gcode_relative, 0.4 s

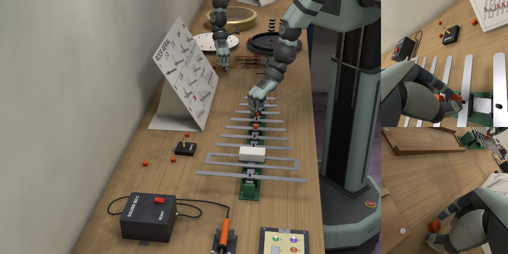R 288 -359 816, 0 0 -100, 50 87 1, 15, tips 13 20 105, 13 59 106, 5 36 63, -8 34 55. L 531 108 888, 0 0 -100, -100 0 0, 4, tips 14 -27 105, 14 -49 106, 6 -38 53, -8 -36 47. Base. Camera 1447 1110 1638, -47 -72 -51, -82 57 -5

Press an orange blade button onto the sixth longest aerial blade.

T1 G91 G1 X-0.2 Y-0.3 Z-2.3 A0.0 B0.0 C0.0 S15.4
T2 G91 G1 X0.0 Y0.0 Z0.0 A0.0 B0.0 C0.0 S0.0
